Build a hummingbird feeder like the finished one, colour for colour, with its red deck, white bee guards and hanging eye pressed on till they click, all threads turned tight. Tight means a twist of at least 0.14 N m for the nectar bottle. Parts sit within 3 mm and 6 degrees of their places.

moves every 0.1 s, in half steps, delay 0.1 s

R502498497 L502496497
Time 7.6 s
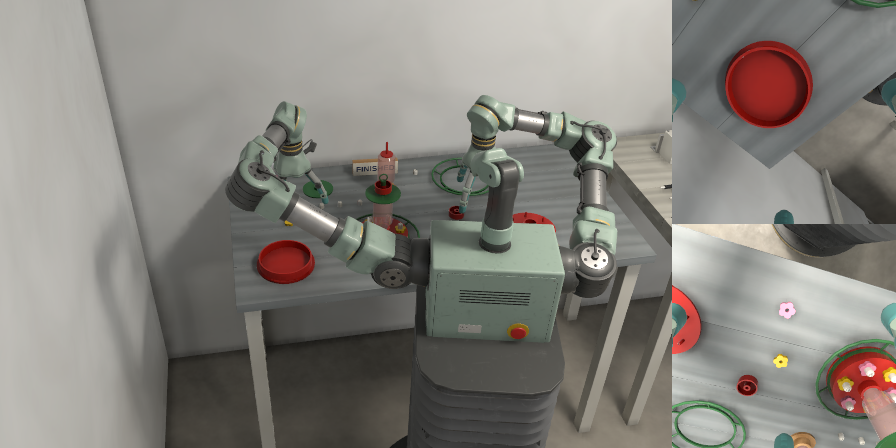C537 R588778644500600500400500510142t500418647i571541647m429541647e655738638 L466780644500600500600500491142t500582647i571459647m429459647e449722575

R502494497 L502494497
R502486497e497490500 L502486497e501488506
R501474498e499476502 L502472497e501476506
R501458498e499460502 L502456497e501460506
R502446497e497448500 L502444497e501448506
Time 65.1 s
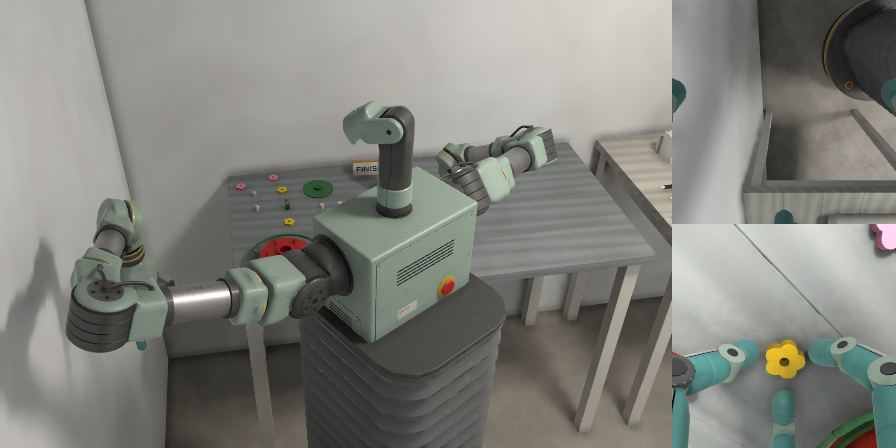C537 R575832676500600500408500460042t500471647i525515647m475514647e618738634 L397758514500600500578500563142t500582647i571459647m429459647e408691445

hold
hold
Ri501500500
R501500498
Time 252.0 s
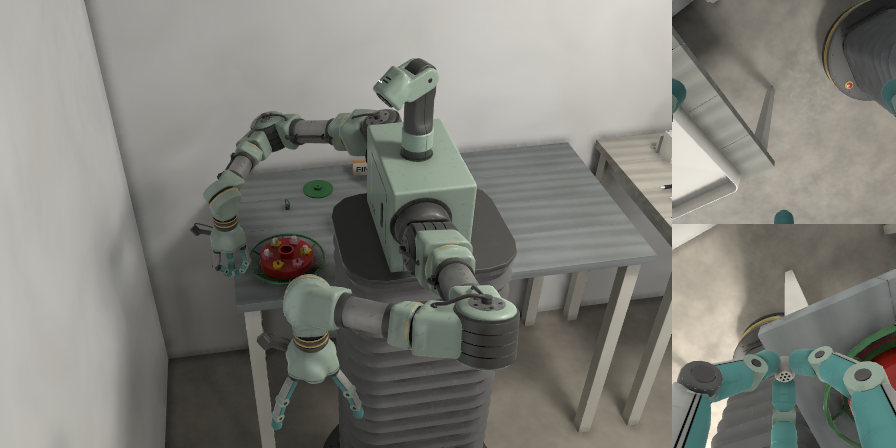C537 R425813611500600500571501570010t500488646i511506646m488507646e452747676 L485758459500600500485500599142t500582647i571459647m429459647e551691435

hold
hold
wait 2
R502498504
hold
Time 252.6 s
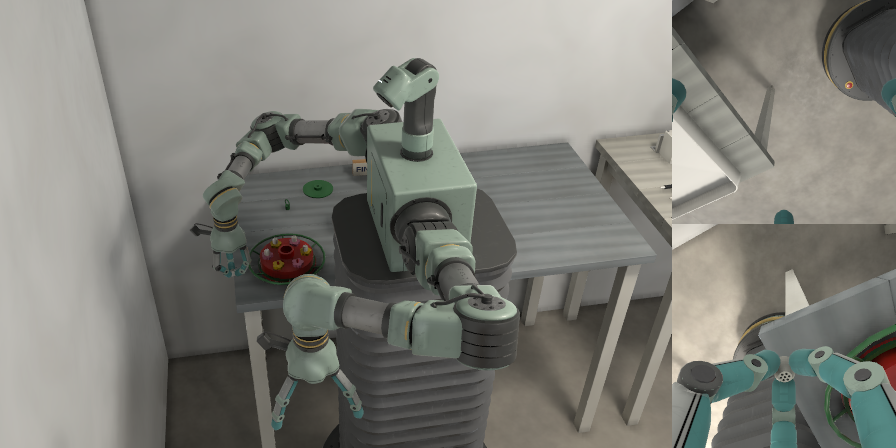C537 R425813611500600499571501570010t500488646i511507646m488507646e452747676 L485758460500600500485500599142t500582647i571459647m429459647e551691435

hold
hold
B500500499
B496502490
B490507473
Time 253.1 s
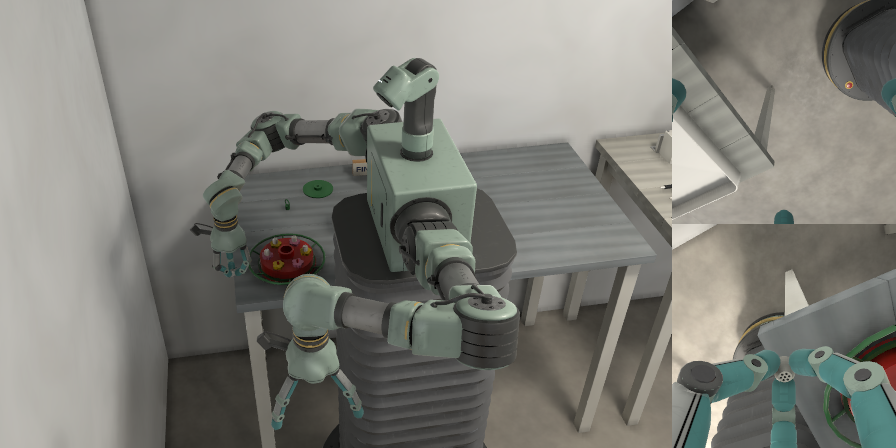C537 R425813611500600499571501570010t500488646i511507646m488507646e452747676 L485758460500600500485500599142t500582647i571459647m429459647e551691435

B483512454
B479516440
B476517435
B477516438
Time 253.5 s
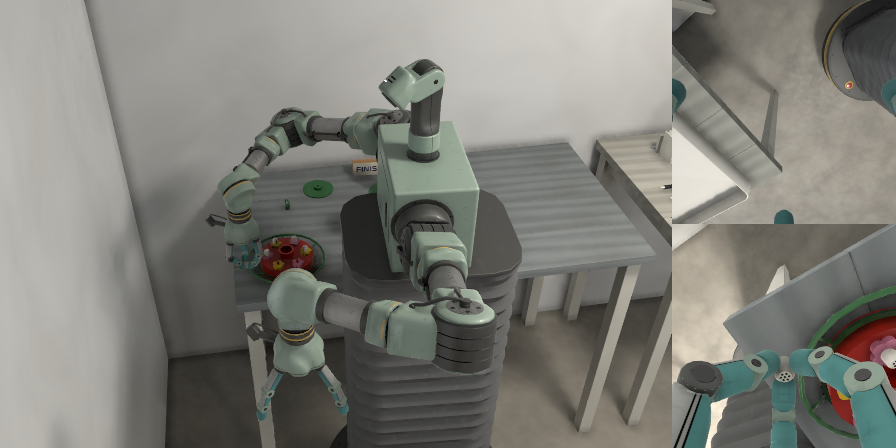C537 R435814621500600499578501562010t500488646i511507646m488507646e470747683 L478758464500600500496500600142t500582647i571459647m429459647e542691432

B481513449
B488509465
R495502504501500498500
R495502504
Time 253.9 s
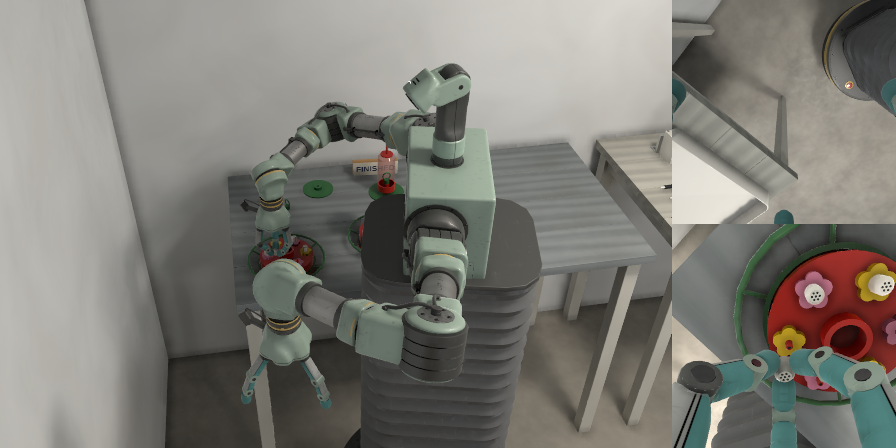C537 R453813631499600500587501550010t500488646i511507646m488507646e495747688 L472758469500600500510500599142t500582647i571459647m429459647e528690429

hold
hold
hold
hold
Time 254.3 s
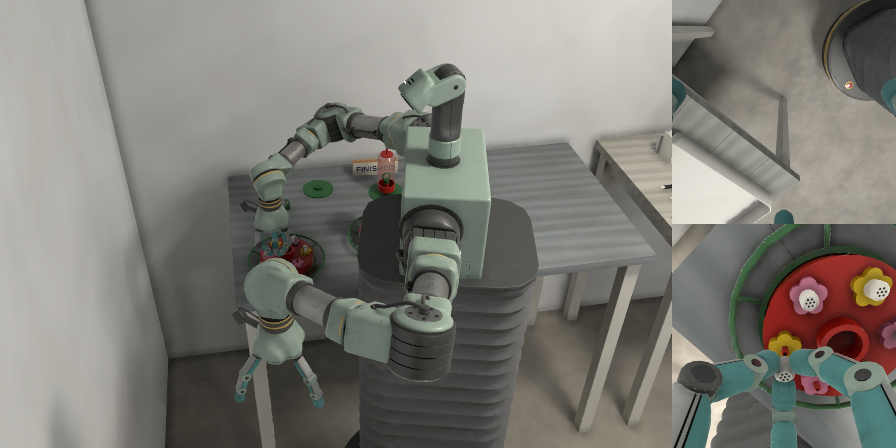C537 R451814632500600500587500549010t500488646i511507646m488507646e495747688 L470758470501600500511500599142t500582647i571459647m429459647e528691429

hold
hold
hold
hold
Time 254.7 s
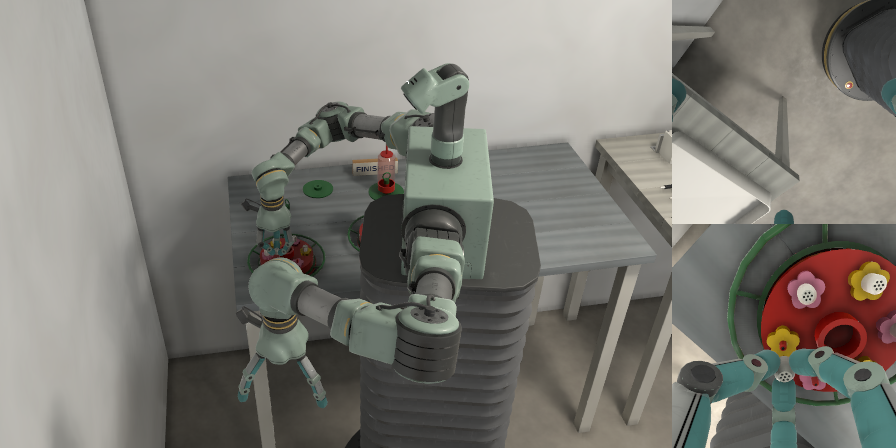C537 R453813632500600500587500549010t500488646i511507646m488507646e495747688 L471758470500600500511500599142t500582647i571459647m429459647e528691429

hold
hold
hold
R504512501501502496500
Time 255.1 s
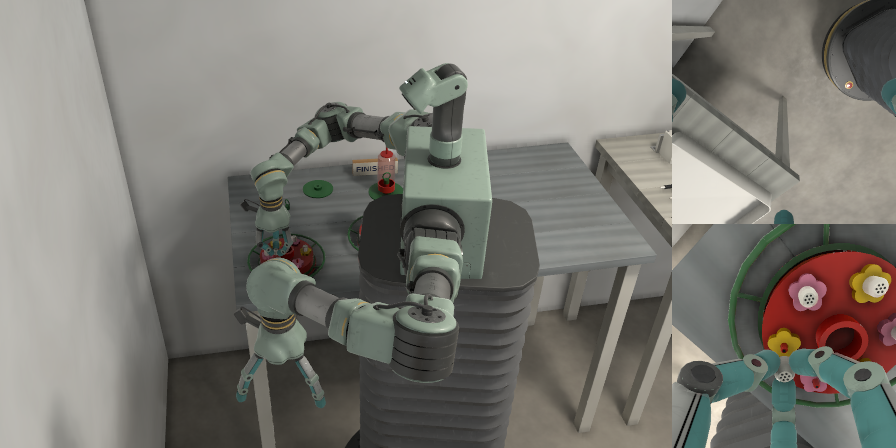C537 R452814632500600500587500549010t500488646i511507646m488507646e495747688 L471758470500600500511500599142t500582647i571459647m429459647e528691429

R504526498501504493500
R505536496501504488500
R504534498501504488500
R504526498
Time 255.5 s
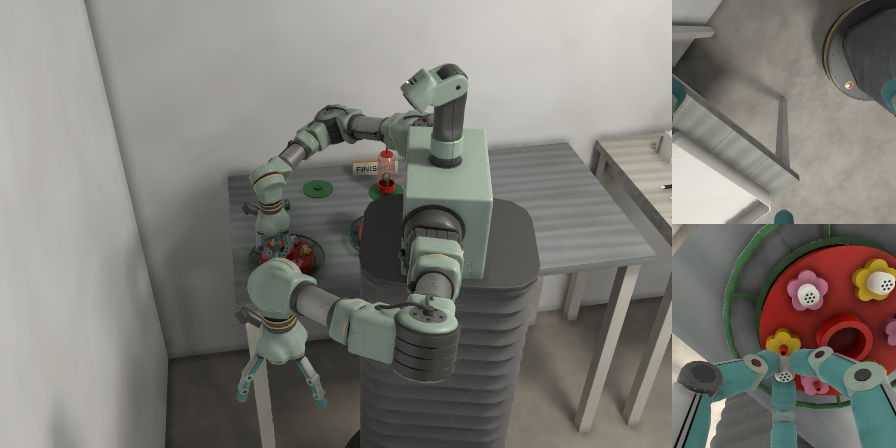C537 R453817632503600501588497548010t500488646i511507646m488507646e494748686 L471758470500600500511500599142t500582647i571459647m429459647e528691429

R503518500
R504514501
R503514502
hold
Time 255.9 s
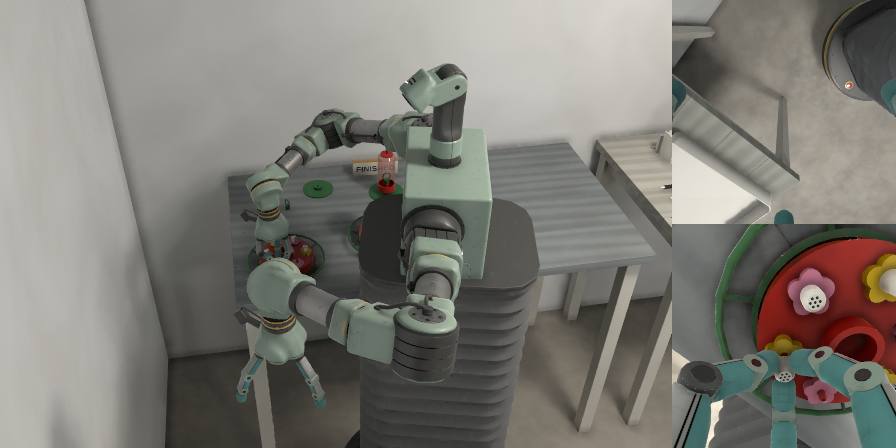C537 R453821631507600501588493547010t500488646i511507646m488507646e493750685 L471758470500600500511500599142t500582647i571459647m429459647e528691429

hold
hold
hold
Rt500503499i496498498m504497498
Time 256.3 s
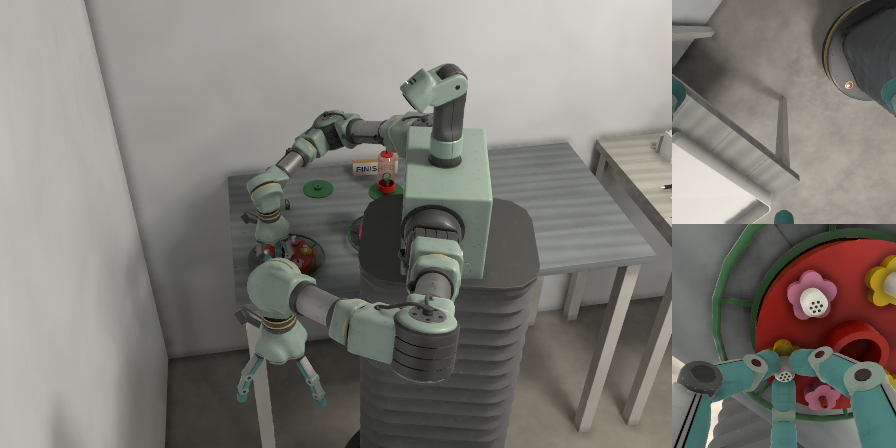C537 R453822631507600501588493547010t500488646i511507646m488507646e493751684 L471758470500600500511500599142t500582647i571459647m429459647e528691429

Rt500499500i499500500m501500500
Rt500498500i501501500m499501500
Rt500497500i502501500m498502500
Rt500497500i503502500m497502500
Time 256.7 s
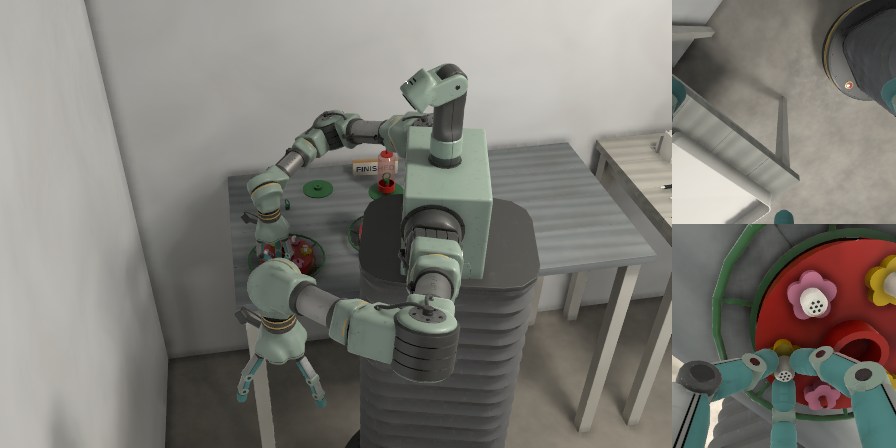C537 R453822631507600501588494547012t500486647i512507647m487507647e493751684 L471758470500600500511500599142t500582647i571459647m429459647e528691429

Rt500495500i505503500m495503500
Rt500495500m497502500
Rm498501500
hold
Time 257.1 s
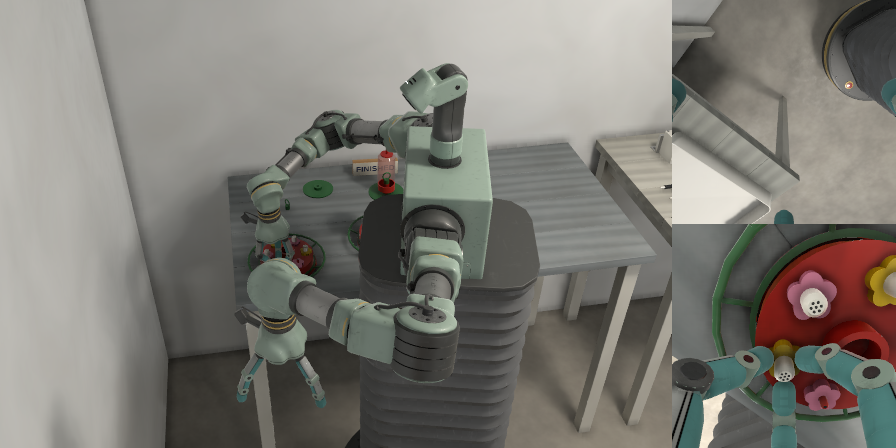C537 R453822631507600501588494547022t500482647i516510647m483510646e493751684 L471758470500600500511500599142t500582647i571459647m429459647e528691429

hold
R502492501
R503482502
R505464509
R512446524
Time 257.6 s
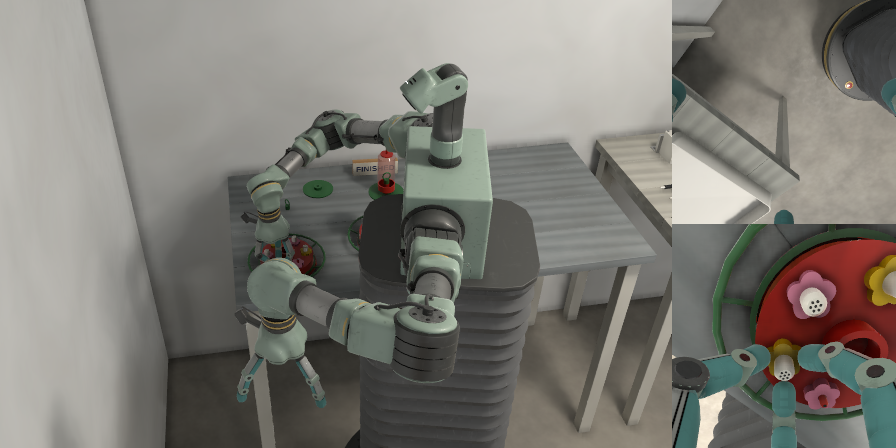C537 R453822631507600501588493547024t500480647i518510647m483510646e493751684 L471758470500600500511500599142t500582647i571459647m429459647e528691429

R522436547499500504500
R536432574498500506500
R554438597498498509500
R567446610498498509500
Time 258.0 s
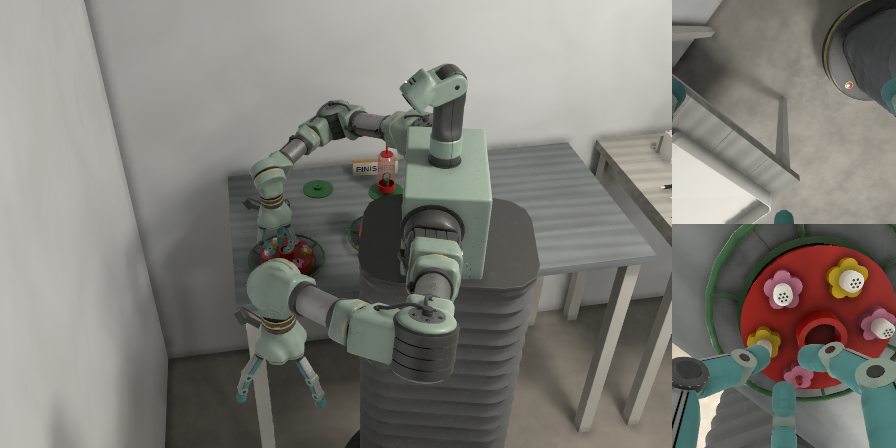C537 R455814636506600501588494547024t500480647i518510647m483510646e498745691 L471758470500600500511500599142t500582647i571459647m429459647e528691429

R579452614499498507500
R588456611499498504500
R595456606500498503500
R602456600
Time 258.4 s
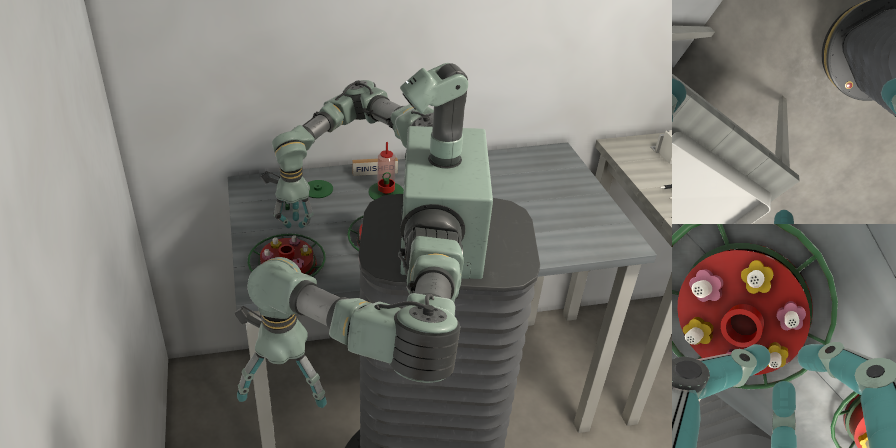C537 R467805655500600500588500548024t500480647i518510647m483510646e516737704 L471758470500600500511500599142t500582647i571459647m429459647e528691429

R607456593500498500500
R613456590500496500500
R615456587
R617456584
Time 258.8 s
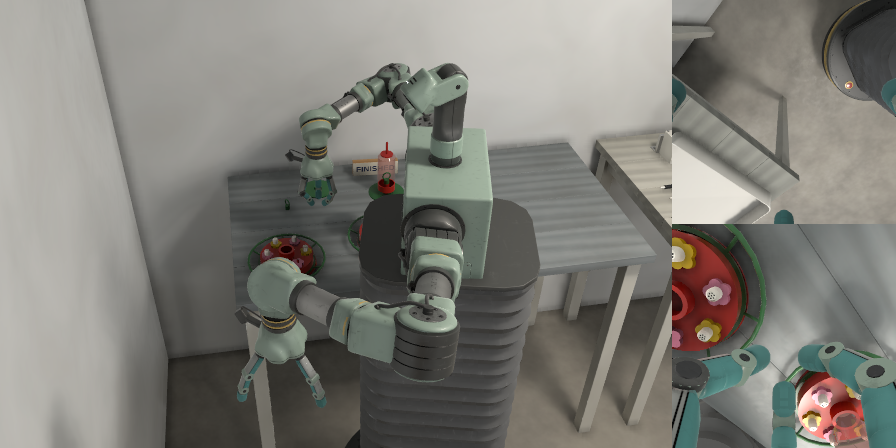C537 R483798671500600500587500549024t500480647i518510647m483510646e540729712 L471758470500600500511500599142t500582647i571459647m429459647e528691429

R618458579500498500500
R621464579
R621476579500498500500
R623488580501498498500e641452462
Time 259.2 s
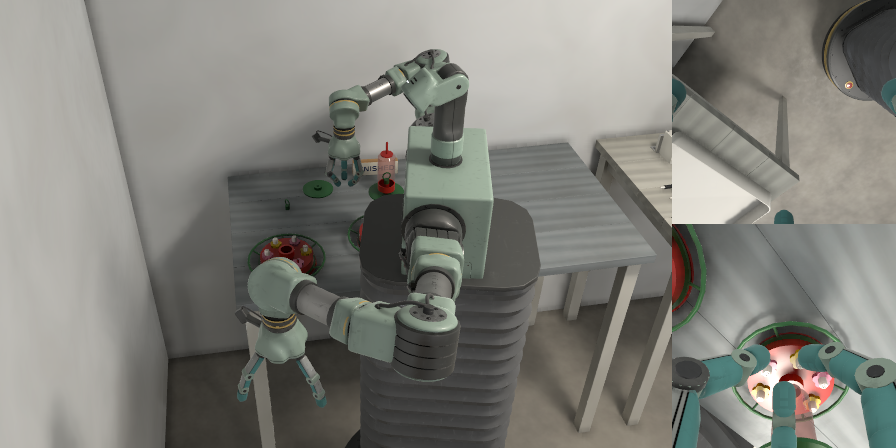C537 R500792683499600500586501551024t500480647i518510647m483510646e566720713 L471758470500600500511500599142t500582647i571459647m429459647e528691429

R621502582e628458455
R617514584500498500500e619464451
R617522588500496500500e605468450
R614526591e592474450
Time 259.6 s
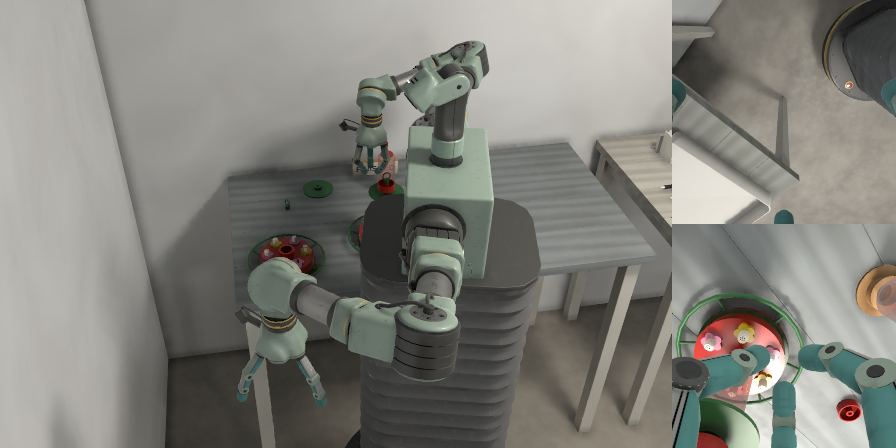C537 R522791698500600500586500552024t500480647i518510647m483510646e589712706 L471758470500600500511500599142t500582647i571459647m429459647e528691429

R609526597e572480457
R604528601500498500500e553486465
R596528608e537494475
R590530613501498498500e520502488
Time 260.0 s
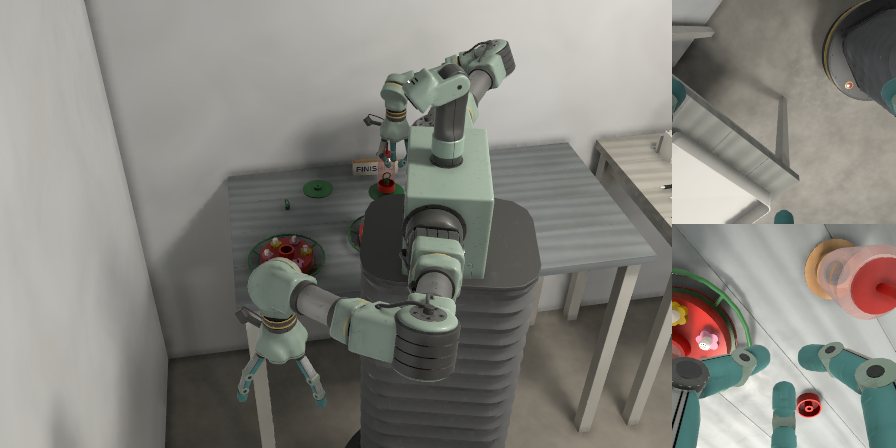C537 R539796713499600500585501553024t500480647i518510647m483510646e602709698 L471758470500600500511500599142t500582647i571459647m429459647e528691429

R579538617e506516499
R568546618501496498500
R553560617
R543574612502496501500
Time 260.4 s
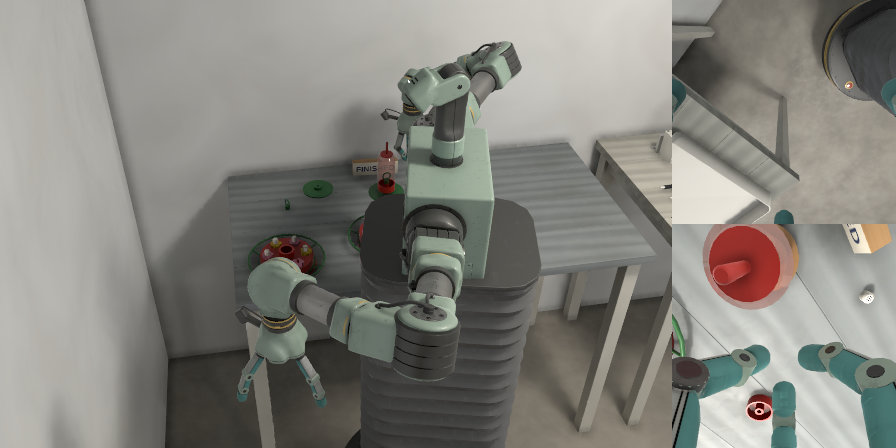C537 R552802732500600500584500554024t500480647i518510647m483510646e604710697 L471758470500600500511500599142t500582647i571459647m429459647e527690429

R532582603
R524584592e441564537
R516570573503498500500e443558531 Le500500500
R511552554
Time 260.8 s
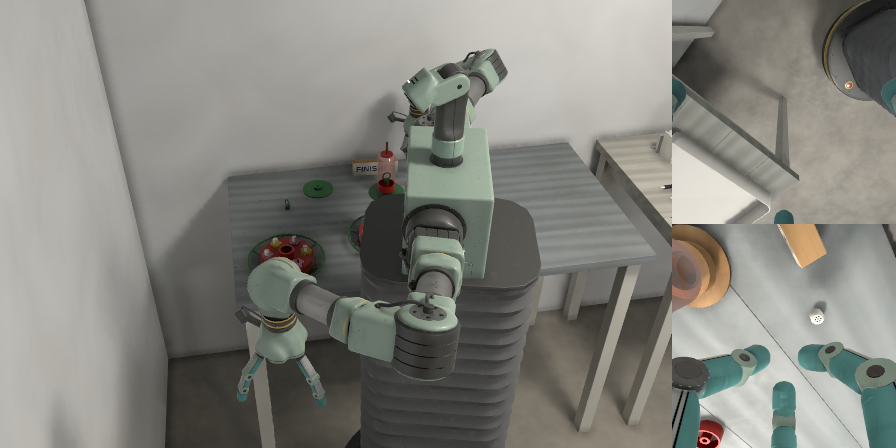C537 R558813748499600499583501555024t500480647i518510647m483510646e596718703 L471758470500600500511500599142t500582647i571459647m429459647e528691429

R507528533
R505512516
hold
hold
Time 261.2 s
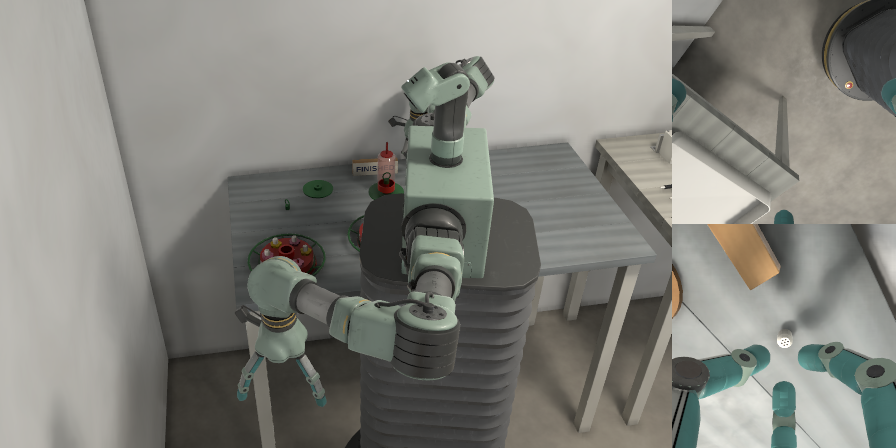C537 R559822757500600500583500556024t500480647i518510647m483510646e589724706 L471758471500600500511500599142t500582647i571459647m429459647e528691429

hold
hold
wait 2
R501496496
hold
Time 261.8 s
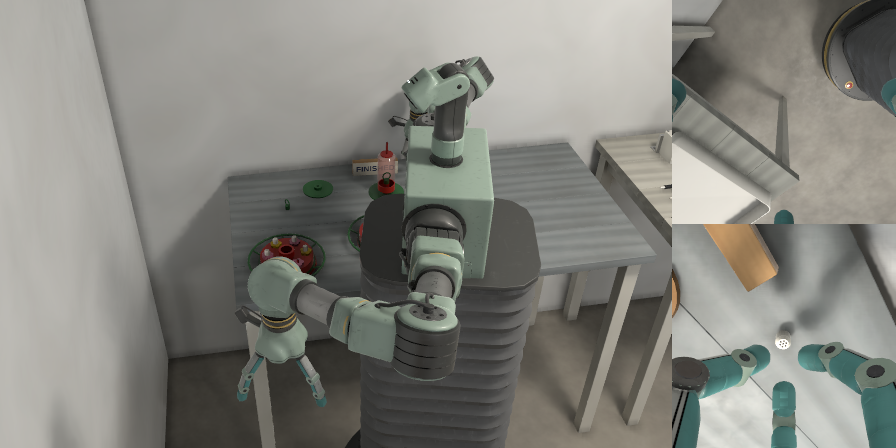C537 R559822757500600500583500556024t500480647i518510647m483510646e589724706 L471758470500600500511500599142t500582647i571459647m429459647e528691429

hold
hold
hold
R501520498t500499500i501500500m499500500
R500542500
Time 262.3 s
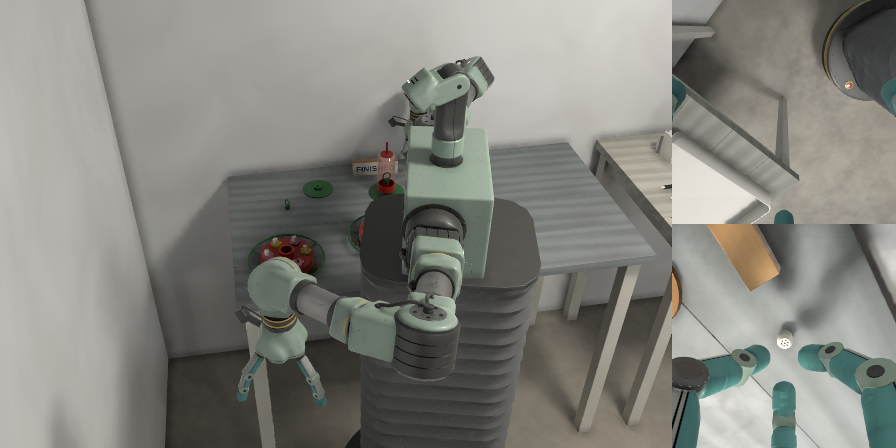C537 R559822757500600500583500556024t500480647i518510647m483510646e589724706 L471758470500600500511500599142t500582647i571459647m429459647e528691429

R500556500
R499554502
R500540500
R500524500
